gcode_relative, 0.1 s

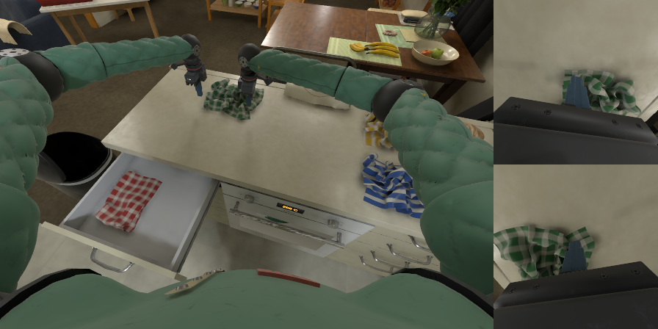R 884 -10 986, 1 0 -100, -98 19 0, 0. L 957 222 985, 0 0 -100, 96 -29 0, 0. Base. Head 0 55. Camera 134 1 1580, 57 0 -82, 0 -100 0

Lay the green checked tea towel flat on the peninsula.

T1 G91 G1 X-6.2 Y1.1 Z-9.1 A0.0 B0.0 C0.4 S1.8
T2 G91 G1 X-6.6 Y-1.6 Z-9.1 A0.0 B0.0 C1.0 S0.3
